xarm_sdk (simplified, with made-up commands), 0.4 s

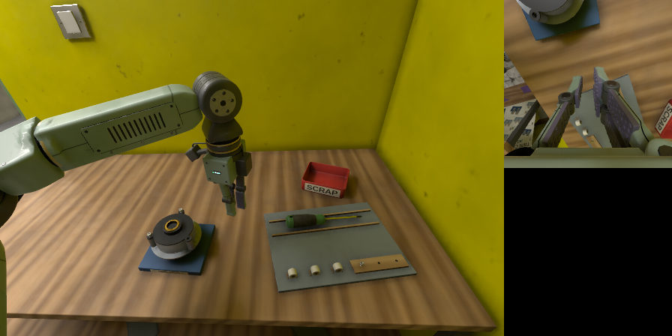R 704 23 133, 1 -1 -100, 100 -2 1, 16. Base. Camera 359 -165 511, 75 30 -58, 33 -94 -6
arm.set_servo_cartesian([703.5, 23.0, 133.0, 179.7, 0.4, 89.1])
arm.set_gripper_position(110)
base.move(0.0, 0.0, 0.0)

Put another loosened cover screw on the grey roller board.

arm.set_servo_cartesian([699.9, 140.3, 129.9, 179.8, -0.3, 100.5])
